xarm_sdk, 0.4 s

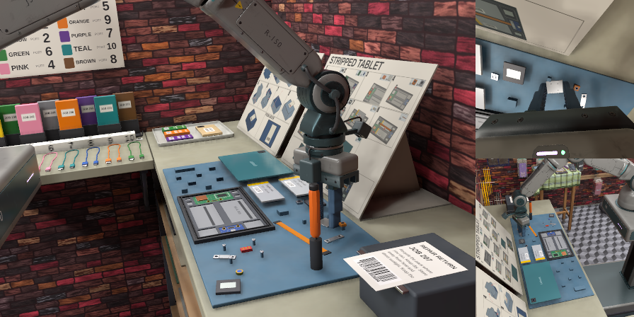R 683 -17 18, 0 0 -100, 42 -91 0, 30. Base. Camera 406 -747 359, 17 95 -28, 98 -19 -8
arm.set_servo_cartesian([683.2, -17.3, 18.0, 180.0, 0.0, 24.6])
arm.set_gripper_position(231)
base.move(0.0, 0.0, 0.0)

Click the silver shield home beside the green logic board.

arm.set_servo_cartesian([682.1, -16.1, 28.4, 180.0, 0.0, 25.1])
arm.set_gripper_position(208)
